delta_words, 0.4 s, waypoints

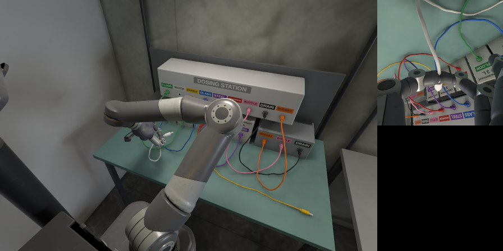R -144 639 674, 46 80 38, -36 -22 91, 0, tips 0 -13 158, 30 94 177, 0 8 161, -30 107 171. Base. Camera 1648, -1 65 76, 100 2 0

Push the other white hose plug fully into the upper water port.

R up 30 away 70 tipaway 3 ccw 17 tipright 1t500520486i500500500m500468474r500499500 B500500500
